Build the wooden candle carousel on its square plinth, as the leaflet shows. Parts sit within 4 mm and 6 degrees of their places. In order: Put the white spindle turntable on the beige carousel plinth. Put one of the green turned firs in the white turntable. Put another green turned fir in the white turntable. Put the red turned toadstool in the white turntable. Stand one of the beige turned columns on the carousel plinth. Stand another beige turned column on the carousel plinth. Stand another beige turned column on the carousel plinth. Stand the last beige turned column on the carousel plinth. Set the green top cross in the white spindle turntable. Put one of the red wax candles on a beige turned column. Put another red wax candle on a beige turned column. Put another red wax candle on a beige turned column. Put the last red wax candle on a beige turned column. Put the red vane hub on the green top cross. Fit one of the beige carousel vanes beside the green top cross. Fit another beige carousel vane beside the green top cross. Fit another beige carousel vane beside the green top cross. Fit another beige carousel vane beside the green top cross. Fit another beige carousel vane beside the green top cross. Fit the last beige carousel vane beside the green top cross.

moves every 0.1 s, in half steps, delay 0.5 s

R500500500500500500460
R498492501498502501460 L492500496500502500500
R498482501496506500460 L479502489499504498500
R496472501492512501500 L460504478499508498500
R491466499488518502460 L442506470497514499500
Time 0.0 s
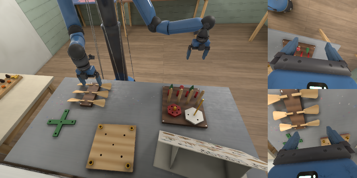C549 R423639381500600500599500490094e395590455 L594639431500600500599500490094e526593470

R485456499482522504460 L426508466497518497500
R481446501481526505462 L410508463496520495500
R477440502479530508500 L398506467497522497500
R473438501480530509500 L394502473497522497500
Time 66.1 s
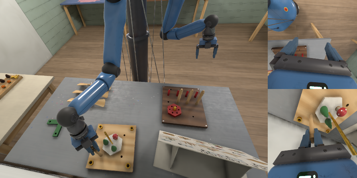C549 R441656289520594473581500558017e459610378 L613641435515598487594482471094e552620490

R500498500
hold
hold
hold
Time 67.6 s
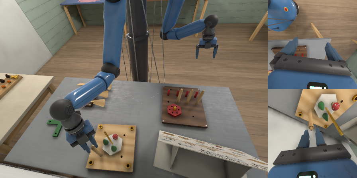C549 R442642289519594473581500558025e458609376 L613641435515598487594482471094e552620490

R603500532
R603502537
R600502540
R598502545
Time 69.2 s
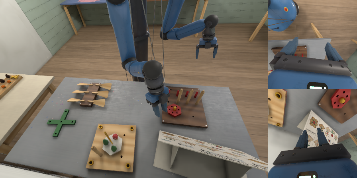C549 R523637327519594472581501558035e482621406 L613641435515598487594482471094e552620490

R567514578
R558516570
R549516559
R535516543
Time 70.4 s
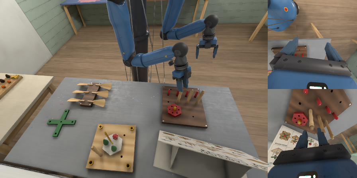C549 R559645367520594472581500558035e482622417 L613641435515598487594482471094e552620490

R496544501
R498538501
R500532500
R500518500
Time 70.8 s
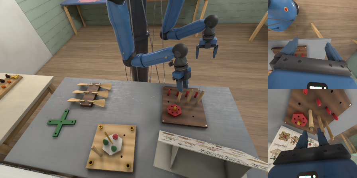C549 R559647367520594473581500559035e482622417 L613641435515598487594482471094e552620490

hold
hold
R500498500500500500465
hold
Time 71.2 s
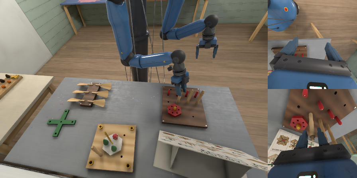C549 R559656367521594472581500559035e479622419 L613641435515598487594482471094e552620490

R500500500
hold
hold
hold
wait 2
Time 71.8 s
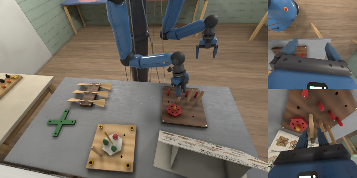C549 R559657367521594472581500559035e478622419 L613641435515598487594482471094e552620490

R498488501
R498474501
R500464500
R496460500
R475460490500506500500
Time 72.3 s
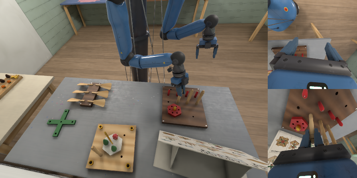C549 R559657367521594472581500559017e478622419 L613641435515598487594482471094e552620490

R448464481500512500500
R423476471500514500500
R408486464501514502500
R403492461501514502500
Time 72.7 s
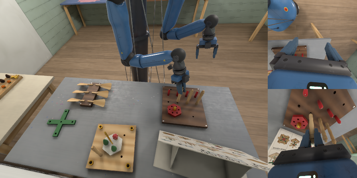C549 R559651367521594472581500559017e479622419 L613641435515598487594482471094e552620490

R404494459498514501500
R405496456498512501500
R406496452499510503500
R408498446499510503500
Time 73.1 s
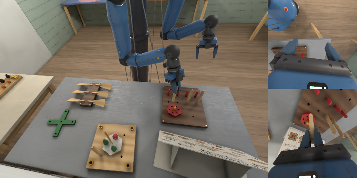C549 R546645362519594471586499552017e476622420 L613642435515598487594482471094e552620490

R411500443501512502500
R413500438500512500500
R416500433498510501500
R421502429499510503500
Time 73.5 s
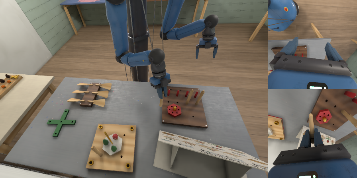C549 R525644353516594469590499544017e470622426 L613641435515598487594482471094e552620490

R426502425499510503500
R429502422499512503500
R433502416498512501500
R437504415500510500500
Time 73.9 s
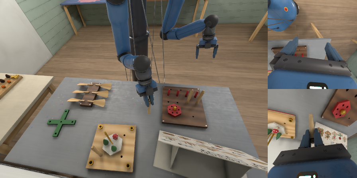C549 R504643338513594468593499536017e474622426 L613641435515598487594482471094e552620490

R440506411501510502500
R444506410499512503500
R445508409498514501500
R451510414498514501500
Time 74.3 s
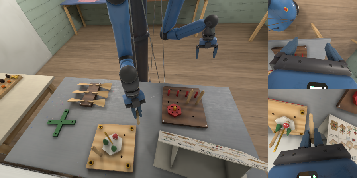C549 R490644323510594467596500529017e476622417 L613641435515598487594482471094e552620490

R456512420500514500500
R465514434500512500500
R476516451498510501500
R487520475
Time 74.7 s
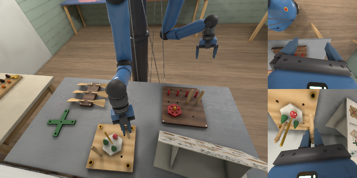C549 R478646304507594467598500521017e475620400 L613641435515598487594482471094e552620490

R495520491
R500514500
hold
hold
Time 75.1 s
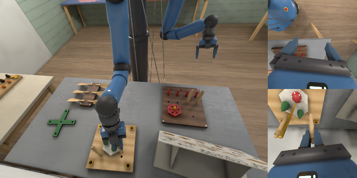C549 R469649287504594466599499511017e472615384 L613641435515598487594482471094e552620490

hold
R500502500
R499504498
R500510500
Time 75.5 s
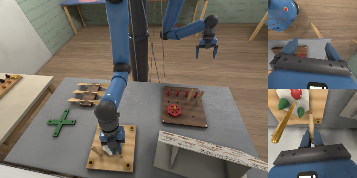C549 R468652286504594466599500510017e472615384 L613641435515598487594482471094e552620490

R500514500
R500518500
R500516500
hold
R500502500
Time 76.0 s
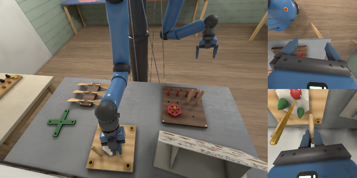C549 R468653286504594466599500510017e472615384 L613641435515598487594482471094e552620490

hold
hold
R500502500500500500510
R500502500500500500508
